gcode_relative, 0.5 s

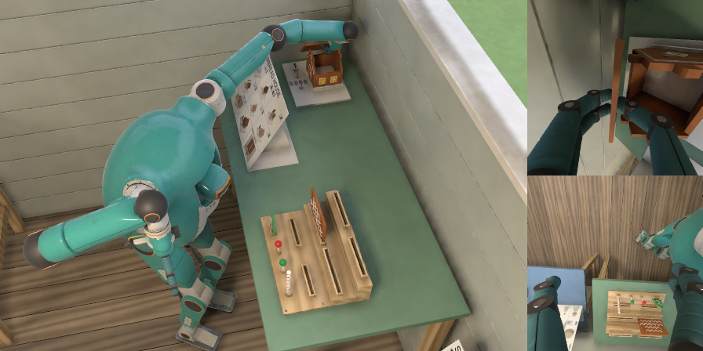R 202 -398 1218, 0 0 -100, -59 81 0, 126, tips 0 -84 140, 12 83 141, -12 83 141. L 294 829 1028, -50 51 -70, 35 -62 -70, 2, tips 0 9 145, 12 -9 146, -12 -10 146. Base. Camera 694 -1009 2422, -23 60 -76, 95 32 -3

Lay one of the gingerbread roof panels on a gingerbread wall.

T2 G91 G1 X3.8 Y-5.3 Z-5.0 A2.4 B0.2 C0.0 S0.0
